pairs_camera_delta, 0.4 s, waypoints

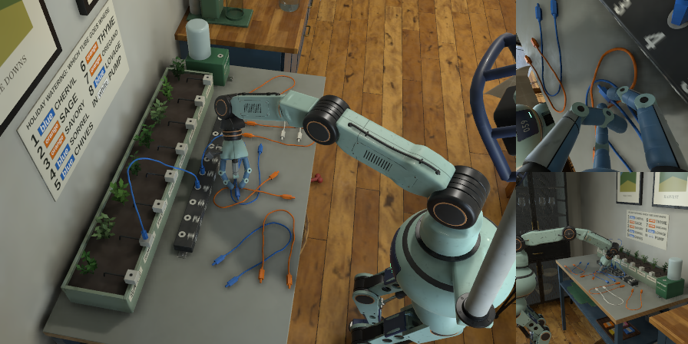R -69 42 1537, 7 97 24, -9 -23 97, 24, tips 0 26 109, 16 8 146, -15 9 146. Base. Camera 2072, 1 -64 -77

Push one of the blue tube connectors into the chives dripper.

position x=+1 y=+7 z=+0 grip=-1 thumb thumb_x=+0 thumb_y=+0 thumb_z=-1 index index_x=+0 index_y=+0 index_z=+0 middle middle_x=+0 middle_y=+0 middle_z=+0 | base forward=+0 left=+0 turn_left=+0.0
